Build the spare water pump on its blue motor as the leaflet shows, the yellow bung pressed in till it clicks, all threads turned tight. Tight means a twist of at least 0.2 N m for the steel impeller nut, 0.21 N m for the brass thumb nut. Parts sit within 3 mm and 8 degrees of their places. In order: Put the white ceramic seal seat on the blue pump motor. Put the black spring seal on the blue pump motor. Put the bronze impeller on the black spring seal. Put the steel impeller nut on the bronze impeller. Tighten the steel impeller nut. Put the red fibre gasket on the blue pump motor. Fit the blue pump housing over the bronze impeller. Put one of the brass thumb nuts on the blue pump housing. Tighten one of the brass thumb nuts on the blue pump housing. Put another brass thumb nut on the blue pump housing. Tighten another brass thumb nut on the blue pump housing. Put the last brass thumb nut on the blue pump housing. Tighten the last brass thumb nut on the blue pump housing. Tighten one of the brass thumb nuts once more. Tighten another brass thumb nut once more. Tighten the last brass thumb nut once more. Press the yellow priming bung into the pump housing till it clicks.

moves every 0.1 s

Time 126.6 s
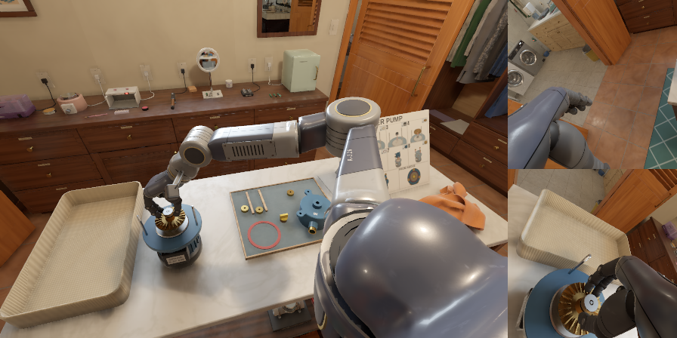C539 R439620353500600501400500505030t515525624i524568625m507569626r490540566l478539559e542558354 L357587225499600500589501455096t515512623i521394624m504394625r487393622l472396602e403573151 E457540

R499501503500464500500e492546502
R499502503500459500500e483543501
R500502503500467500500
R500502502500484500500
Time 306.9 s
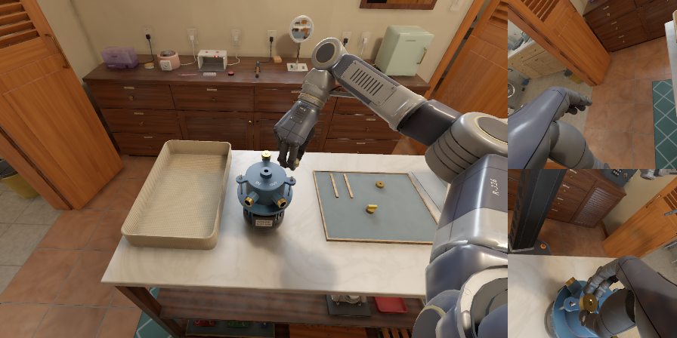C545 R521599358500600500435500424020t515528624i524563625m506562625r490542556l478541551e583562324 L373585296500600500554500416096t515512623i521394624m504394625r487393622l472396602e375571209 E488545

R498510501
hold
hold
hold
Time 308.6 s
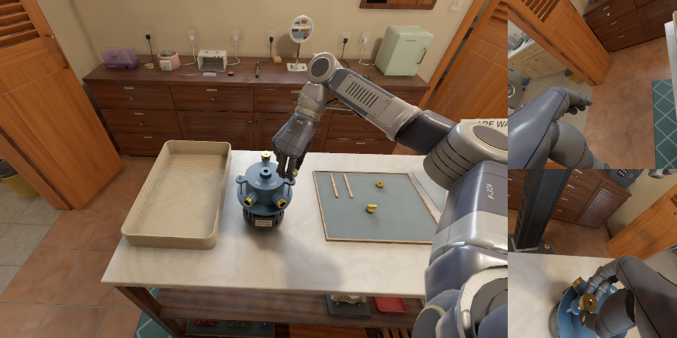C545 R521606355501600500436500423020t515528624i524563625m506562625r490542556l478541551e584565323 L373584296500600500554500416096t515512623i521394624m504394625r487393622l472396602e375571209 E488545

R501508502
R501508502
R501508502
R501508503
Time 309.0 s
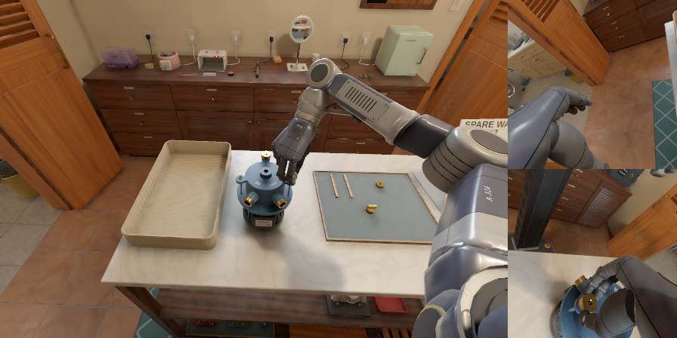C545 R521608355500600500436500423020t515528624i524563625m506562625r490542556l478541551e584567323 L373584296500600500554500416096t515512623i521394624m504394625r487393622l472396602e375571209 E488545

R501508502
R501506502
hold
R501504502500499500500
hold
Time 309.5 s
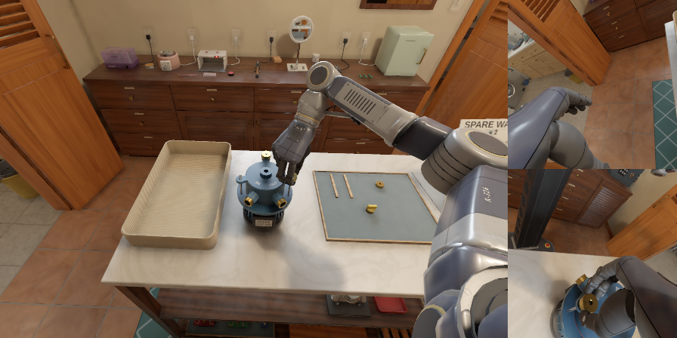C545 R521610356500600500437500423020t514528624i524563625m506562625r490542556l478541551e584568323 L373584296500600500554501416096t515512623i521394624m504394625r487393622l472396602e375571209 E488545

hold
R501503502
R501503502500504500500e504495498
R501503502500522500500e520497488
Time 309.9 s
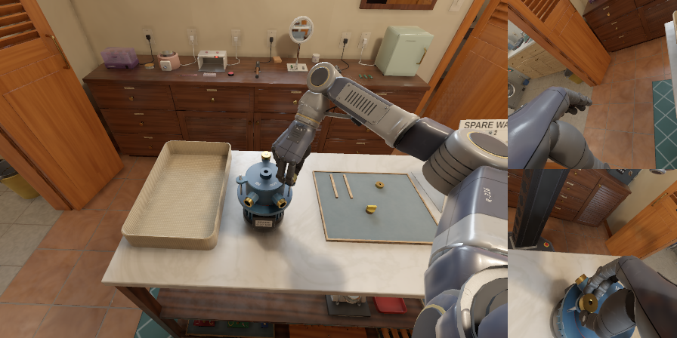C545 R521610356501600500432501427020t514528624i524563625m506562625r490542556l478541551e585568323 L373585296500600500554500416096t515512623i521394624m504394625r487393622l472396602e375572209 E488545

R501503502500541500500e535498477
R501503502500550500500
R501503502500552500500e538495467
R501503502500553501500e534484467
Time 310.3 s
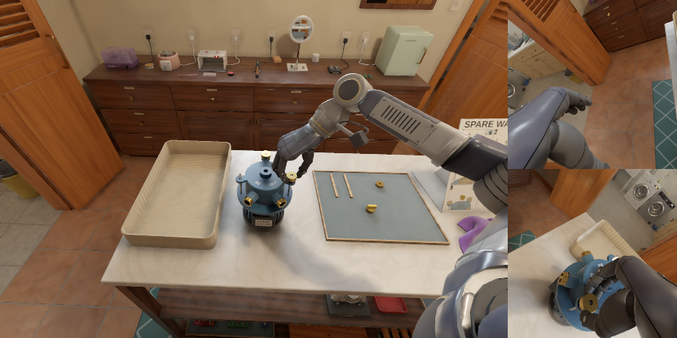C545 R521610356501600500400501492020t513528624i524563625m506562625r490542556l478541551e600568312 L373584297500600500554501416096t515512623i521394624m504394625r487393622l472396602e375571210 E488545

R501503502500552501500
R501503502500546501500e518460476
R501503502500541501500
R501503502500539500500e500454491
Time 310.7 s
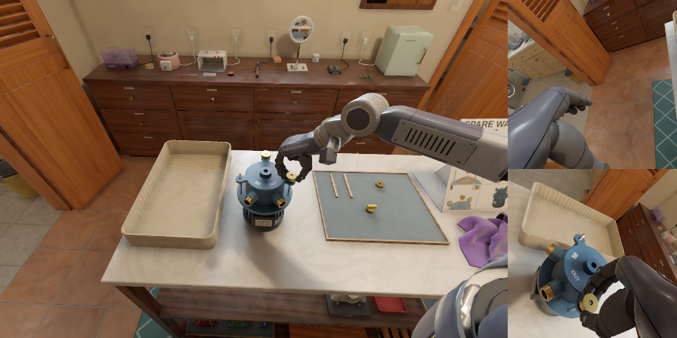C545 R521609356501600500418501557020t513528624i524563625m506562625r490542556l478541551e608555302 L373584297500600500554500416096t515512623i521394624m504394625r487393622l472396602e375571210 E488545

R501503501500537500500e496472498
R501503501500535500500e495493505
R501503502500536500500e492512514
R501503502500542500500t504511498r500501499e485519524
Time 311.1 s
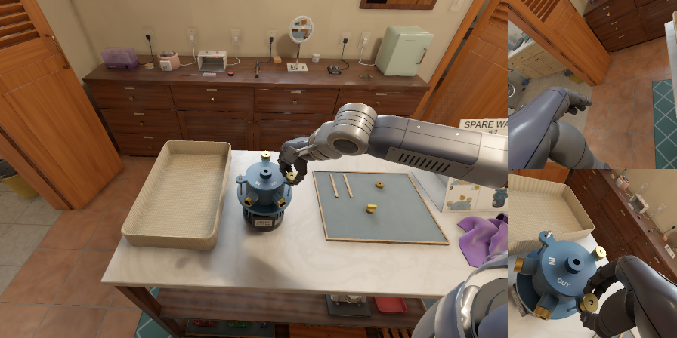C545 R520610356500600499460501592020t513528624i524563625m506563625r490542556l478541551e607554303 L373584297500600500554500416096t515512623i521394624m504394625r487393622l472396602e375571210 E488545

R501503502500547500500
R501503502500550499500
R501503502500551499500e450481540
R501503502500552499500e446481537
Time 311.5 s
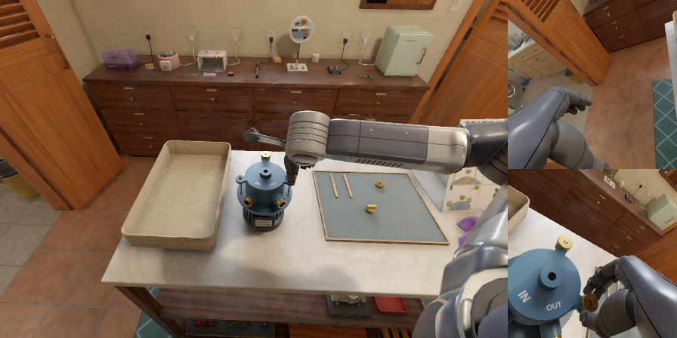C545 R521610356499600500533501594020t514528624i524563625m506562625r490543556l478541551e594555316 L373585297500600500554501416096t515512623i521394624m504394625r487393622l472396602e375571210 E488545

R501503501500548499500t502508498i499496499m500495498e448476529
R501503501500529499500t501502500i500499500m500499500
Rt500499500i500501500m500501500
Rt500498500i500502500m500502500
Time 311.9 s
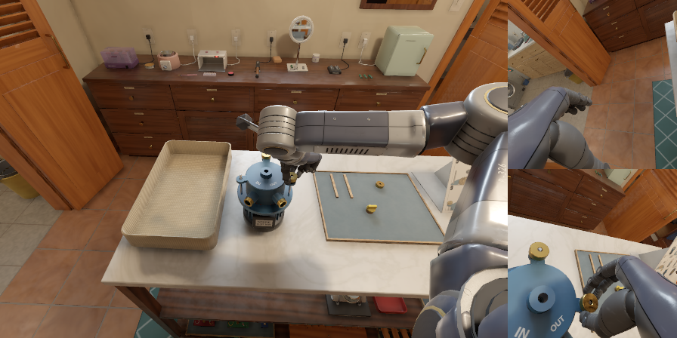C545 R521610356500600500564500577023t513526625i524564625m506564626r490543556l478541551e582550323 L373584297500600500554500416096t515512623i521394624m504394625r487393622l472396602e375571209 E488545

Rt500497500i500504500m500503500
Rt500496500i500505500m500505500r500500501
Rt501498500m500505500r500497503l501498503
Rr500498506l500498505
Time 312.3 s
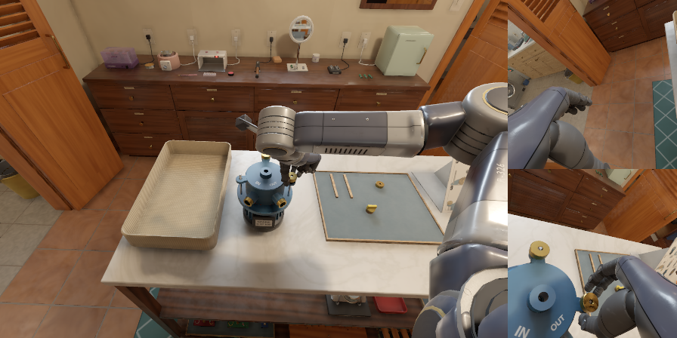C545 R521610356500600500564500577031t514523625i524569625m506569626r490541558l479540553e582550323 L373584297500600500554500416096t515512623i521394624m504394625r487393622l472396602e375571209 E488545

Rt501500500r500499504
Rt501500500m501501500r500500503
Rr500500502l501500502
Rr500500502
Rr500500502l500500502
Rr500500502l500500502
Rr500500502
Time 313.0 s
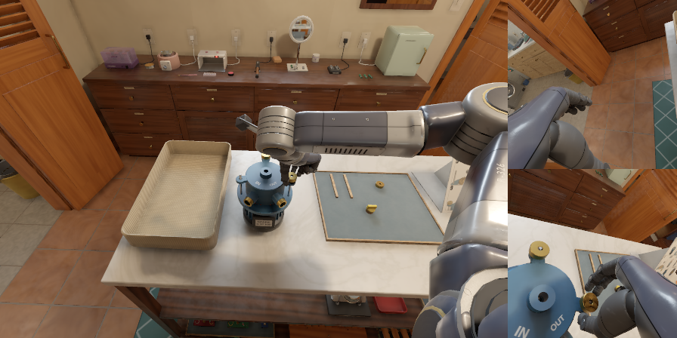C545 R521610356500600500564500577032t515523625i524569625m507570626r490540564l478539559e582550323 L373584297500600500554500416096t515512623i521394624m504394625r487393622l472396602e375571209 E488545

Rr500500502
hold
R501502501
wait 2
R501502501500497500500
R501502502500479500500e511491492
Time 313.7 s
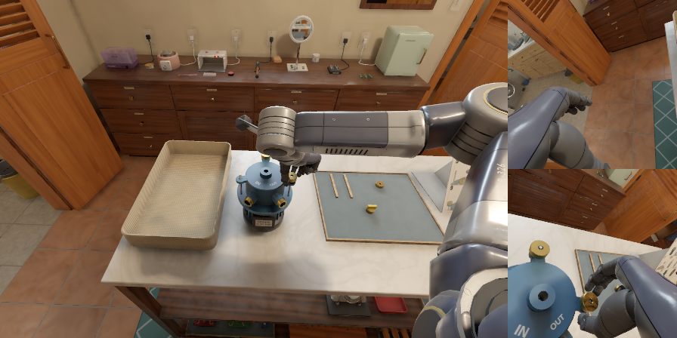C545 R521610356500600500562500578032t515523625i524569625m507570626r490540566l479539559e582550323 L373584297500600500554500416096t515512623i521394624m504394625r487393622l472396602e375571209 E488545

R501502502499459500500
R502502501499450500500e540495471
R502502501500448501500
R501501502500452501500e534505469
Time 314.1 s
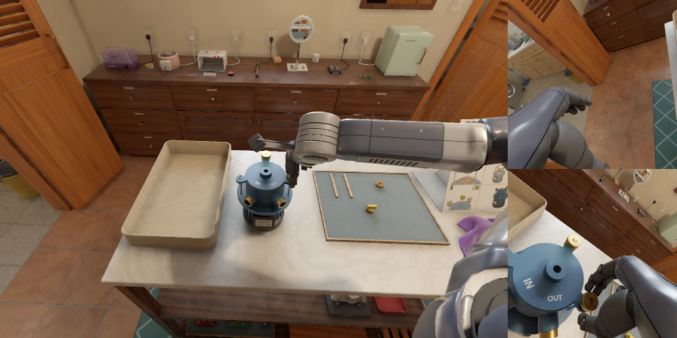C545 R521610356501600499498501600032t515523625i524569625m507570626r490540566l479539559e599550311 L373584297500600500554501416096t515512623i521394624m504394625r487393622l472396602e375571210 E488545

R500502502500456501500e522496474
R500502503500458501500
R500501502500461501500
R501501502500463501500
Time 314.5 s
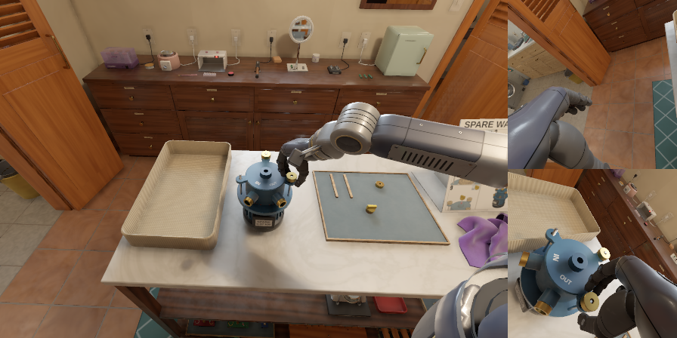C545 R521610356501600500440501580032t515523625i524569625m507570626r490540566l479539559e608554302 L373584297500600500554500416096t515512623i521394624m504394625r487393622l472396602e375571210 E488545

R502501503500462501500e504518498
R502501503500460501500e497515506 Le504502492
R501501502500459500500
R500502502500455500500
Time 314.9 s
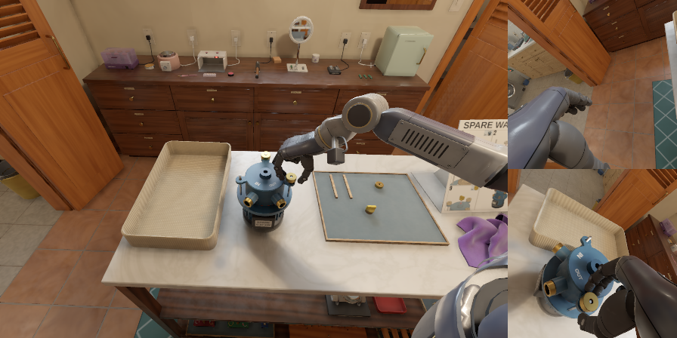C545 R521611356500600500405501533032t515523625i524569625m507570626r490540566l479539559e607565303 L373585297500600500554500416096t515512623i521394624m504394625r487393622l472396602e375572209 E488545

R500502502500450500500e476511528
R501502503500448500500
R501501503500448500500e464498533
R501501502500448500500
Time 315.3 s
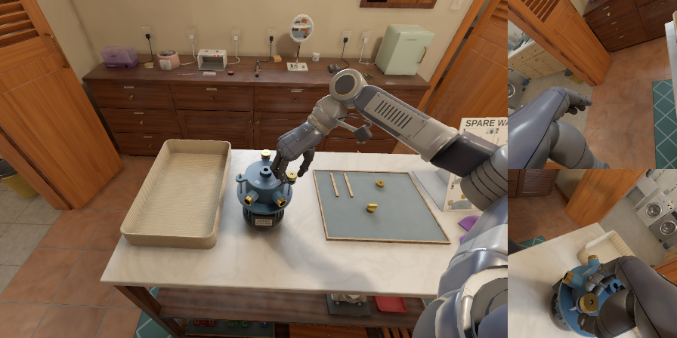C545 R521609355500600500409500458032t515523625i524569625m507570626r490540566l479539559e595570316 L373584297500600500554500416096t515512623i521394624m504394625r487393622l472396602e375571209 E488545

R501502502500453499500e461486528
R501502502500472499500
R501501503500490499500
hold
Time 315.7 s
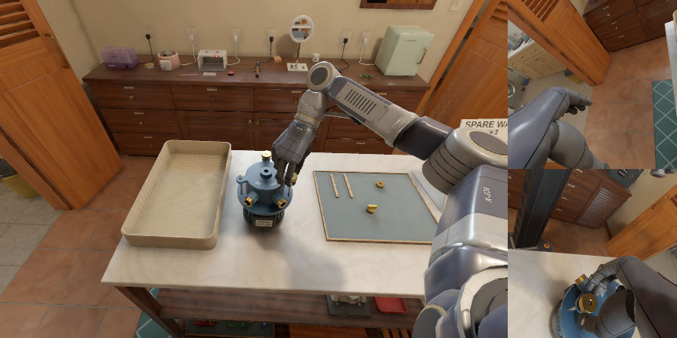C545 R521610355500600500437499422032t515523625i524569625m507570626r490540566l479539559e584568323 L373584296500600500554500416096t515512623i521394624m504394625r487393622l472396602e375571209 E488545

R502502502t500506500i500496501m500494500
hold
Rt500505500i500495500m500494500
Rt500500499i500493500m500494500
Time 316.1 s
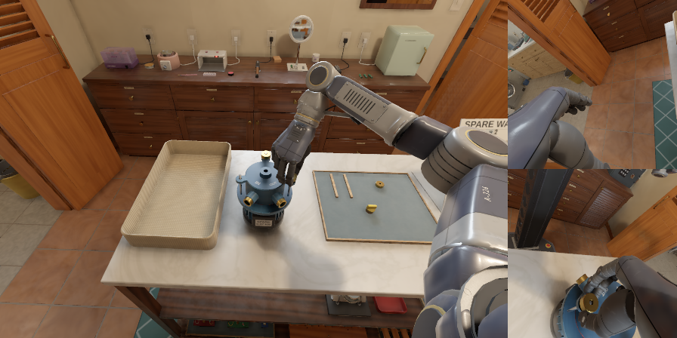C545 R521610356500600500437500422024t515527625i524565626m507565626r490540566l479539559e584567323 L373584296500600500554500416096t515512623i521394624m504394625r487393622l472396602e375571209 E488545

Ri500493499m500499499
Rt500504499i500498499m500498499
Rt501510498i499498498m499497498r500500499l500500499
Rt501513498i499497499m499496499r500500497l501500497
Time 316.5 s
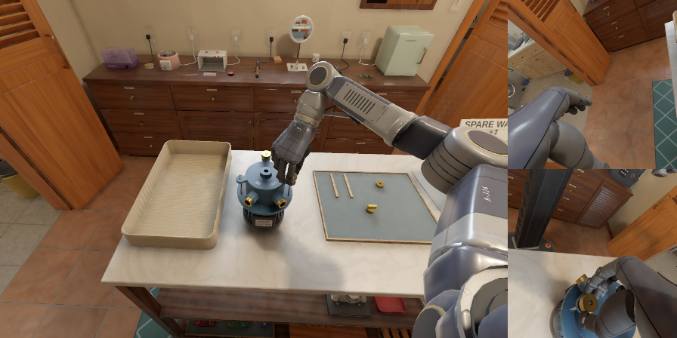C545 R521610356500600500437500422022t515527624i524563625m506563625r490540566l478539559e584567323 L373584296500600500554500416096t515512623i521394624m504394625r487393622l472396602e375571209 E488545

R501502502500505500500i499496499
R501502502500524500500i499495499m500495499r500500497l501501497
R501502502500543500500i499494498m500495498r500500497e536500476
R501502502500551500500t502511497l500500498
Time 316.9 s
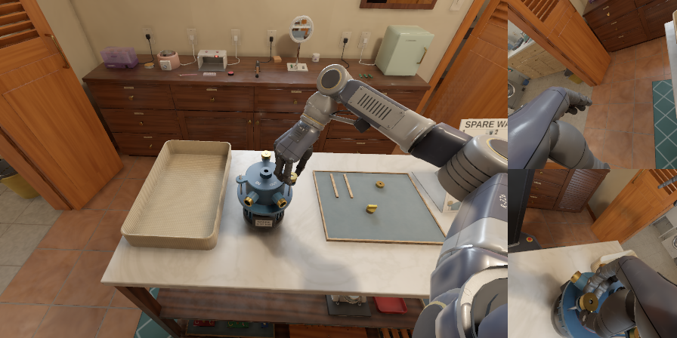C545 R521609356501600500414501448020t514528624i524563626m506563626r490540562l479540555e592568318 L373584296500600500554500416096t515512623i521394624m504394625r487393622l472396602e375571209 E488545

R501502502500552500500t502512497i499493498m500494498r500500497l500500498e537493468
R501502502500552501500t503513496m500493497l500500498
R501502502501551501500r500501497l500501498e526475471
R501502502501545501500l500501498e519459476
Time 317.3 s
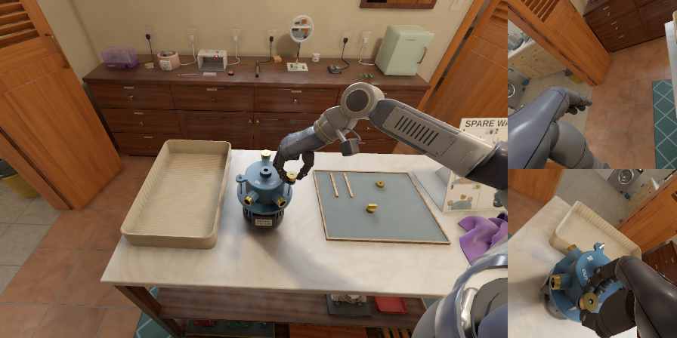C545 R521609356501600500403501524020t515529624i524563626m506563625r490540559l479540553e606565305 L373584297500600500554500416096t515512623i521394624m504394625r487393622l472396602e375571210 E488545

R501502501500540501500t502513497i498492498r500501498
R501502501500538500500
R501502501500537500500e495466498
R501502501500536500500r499501499l500501499e493490506
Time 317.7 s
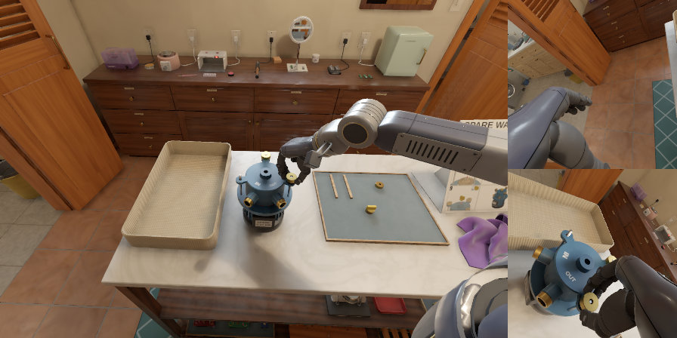C545 R521610356500600500432501573020t514529624i524563626m506563625r490541557l478541551e608551300 L373585297500600500554500416096t515512623i521394624m504394625r487393622l472396602e375572209 E488545

R501502502500538500500e488506516
R501502502500542499500
R501502502501546499500
R501502502501549499500
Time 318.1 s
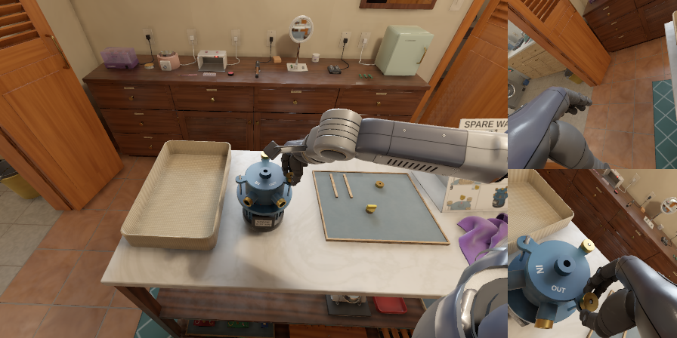C545 R521610356500600499488501599020t514529624i524564626m506563625r490542556l478542551e601552309 L373584297500600500554501416096t515512623i521394624m504394625r487393622l472396602e375571209 E488545

R501502502500551499500e452488539
R501502502500552499500
R501502502500546499500t502508498i499495498m500496498r500501500e448490530
R501502502500526499500t500502500i500499500m500499500r500501500
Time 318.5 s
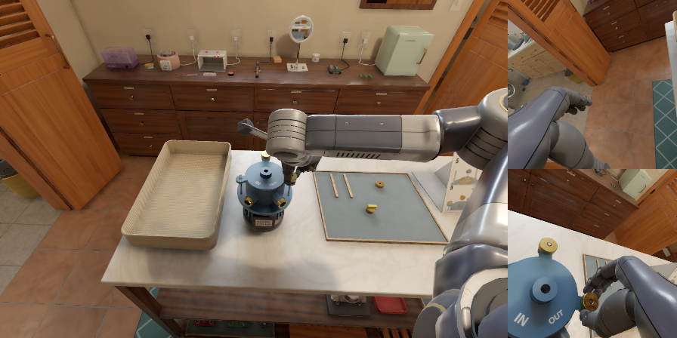C545 R521610356499600500558500582020t514529624i524563626m506563625r490542556l478542551e584550322 L373584297500600500554500416096t515512623i521394624m504394625r487393622l472396602e375571209 E488545

Rt500499500i500501500m500501500r500499500
R501502501499502499500t501498500i500503500m500502500r500499500
Rt501497500i500504500m500504500
R501502502t501496500i500506500m500505500r500500501l500500501
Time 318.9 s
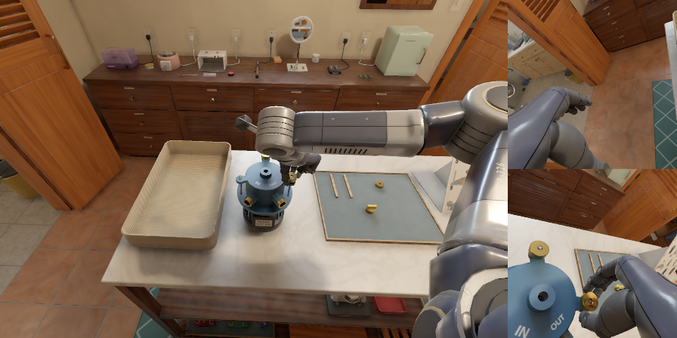C545 R521610356500600500564500577026t514526624i524567626m506566625r490542556l478542551e581549324 L373584297500600500554501416096t515512623i521394624m504394625r487393622l472396602e375571210 E488545

Rt500497500i500504500r500500503l500498504
Rt500499500r500499503l501497504
R501502502500493500500r500499506l500499504
R501502502500474500500t501500500r500499505l500500503e516490489
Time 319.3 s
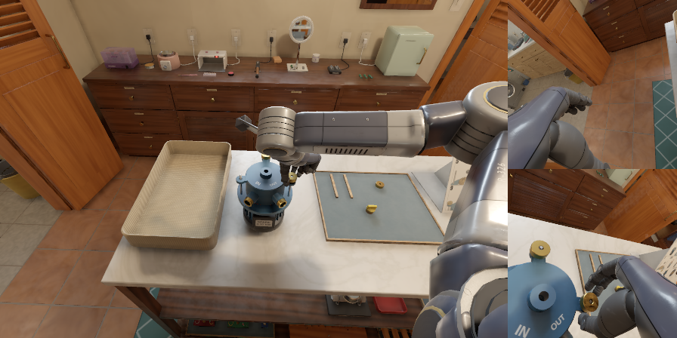C545 R521610356500600500561500579032t514523624i524571626m506570625r490541560l478539555e583549323 L373585297500600500554500416096t515512623i521394624m504394625r487393622l472396602e375571209 E488545

R501502501500456500500r500500504l500500503
R502502501499449500500i500499500r500500502e542511472
R502502501499448501500r500500502l501500502
R501502502500450501500r500500502
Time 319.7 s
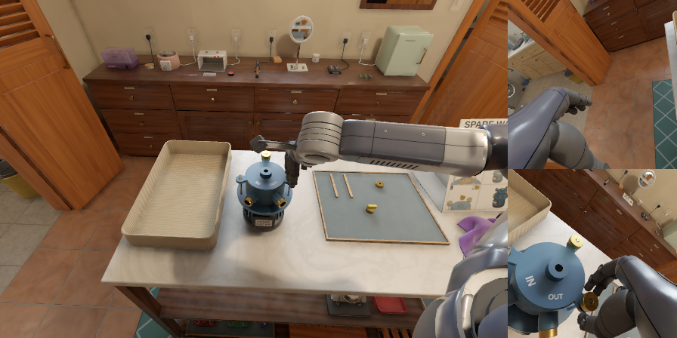C545 R521610356501600499494501600032t515524624i524570626m506570626r490540565l478539558e600554311 L373584297500600500554501416096t515512623i521394624m504394625r487393622l472396602e375571210 E488545

R499501501500452501500e522492473
R496501500500457501500i501499499l500499501e513475479
R495501499500461502500e506488488
R499501502500463501500
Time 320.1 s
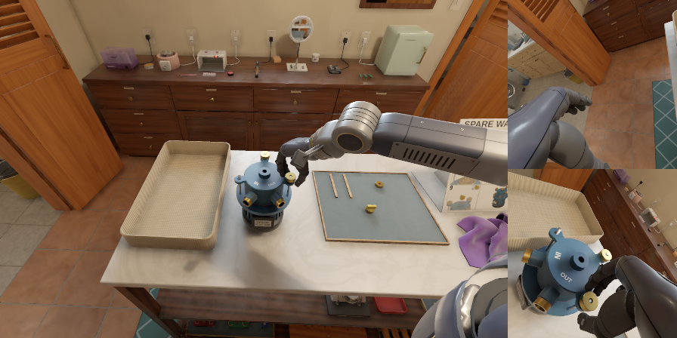C545 R520610355501600500435501576032t515524624i524570625m506570626r490540566l478539560e608552301 L372585296500600500554500416096t515512623i521394624m504394625r487393622l472396602e375572209 E488545

R501501503500463501500
R503502503499462501500
R503503503499459500500
R502502503500453500500e482516522
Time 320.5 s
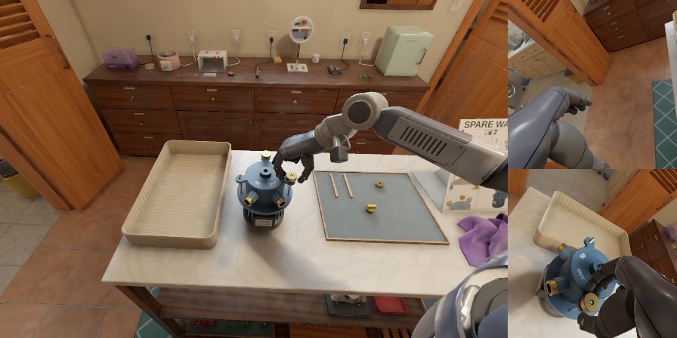C545 R521610356500600499404500527032t515524624i524570625m506570626r490540566l478539560e607566304 L373584297500600500554501416096t515512623i521394624m504394625r487393622l472396602e375571210 E488545

R500502503500449500500
R500502502500448500500e468501532
R501502501500448499500
R501501502501448499500e460490531
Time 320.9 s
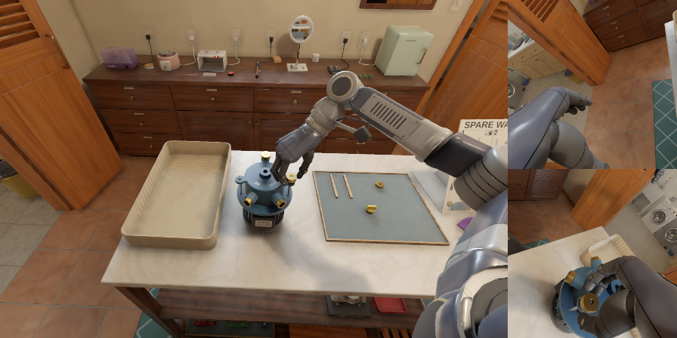C545 R521611355500600500412500452032t515524624i524570625m506570625r490540566l478539560e593570317 L373585296500600500554500416096t515512623i521394624m504394625r487393622l472396602e375572209 E488545

R501501502500458500500
R501501502500479499500
R501502503500494499500
hold
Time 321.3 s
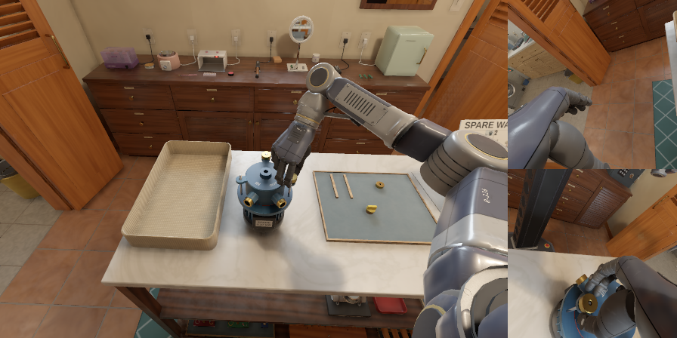C545 R521610355500600500437500422032t515524624i524570625m506570625r490540566l478539560e584569323 L373585296500600500554500416096t515512623i521394624m504394625r487393622l472396602e375572209 E488545

Rt500505500i500496501m500495500
hold
Rt500505500i500495500m500495500
Rt500499500i500493500m500495500
